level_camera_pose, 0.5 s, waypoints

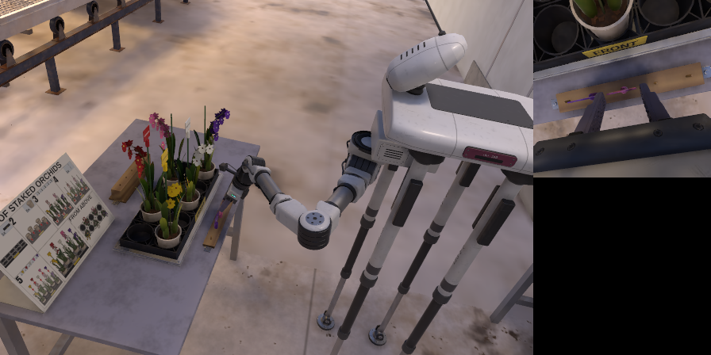R -30 1027 1153, -41 91 8, 20 0 98, 53. Base. Camera 1107, 8 61 79, 99 -13 0
R492757538459591508520500598053 B500500500

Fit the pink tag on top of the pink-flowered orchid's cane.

R490762539459591509520500598046
